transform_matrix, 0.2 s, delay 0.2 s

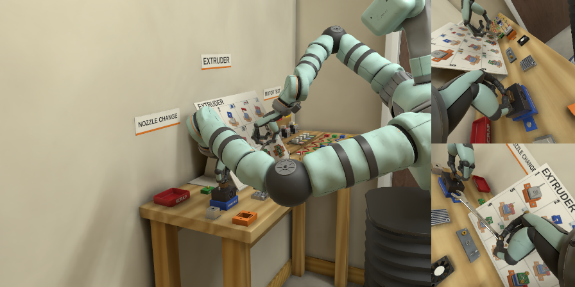R 502 -137 123, -1 0 -100, 99 10 -1, 0, tips 15 29 91, 15 49 92, 5 29 64. L 581 78 65, 0 2 -100, 0 100 2, 0, tips 14 -31 90, 17 -48 92, 6 -37 57. Base. Camera 295 1051 404, 29 -93 -22, -96 -29 -4
right matrix: -0.103 0.995 -0.008 0.502 0.995 0.103 0.003 -0.137 0.004 -0.007 -1.000 0.123; gripper: 0.000; thumb: 0.015 0.029 0.091; index: 0.015 0.049 0.092; middle: 0.005 0.029 0.064
left matrix: -1.000 0.003 0.001 0.581 0.003 1.000 0.019 0.078 -0.001 0.019 -1.000 0.065; gripper: 0.000; thumb: 0.014 -0.031 0.090; index: 0.017 -0.048 0.092; middle: 0.006 -0.037 0.057
base: 0.000 0.000 0.000

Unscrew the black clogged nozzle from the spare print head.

right matrix: -0.102 0.995 -0.007 0.502 0.995 0.102 0.003 -0.137 0.004 -0.007 -1.000 0.123; thumb: 0.019 0.055 0.070; index: 0.022 0.025 0.070
left matrix: -0.671 -0.742 -0.001 0.580 -0.742 0.671 0.010 0.080 -0.007 0.007 -1.000 0.064; thumb: 0.016 -0.038 0.086; index: 0.017 -0.039 0.086; middle: 0.006 -0.037 0.054
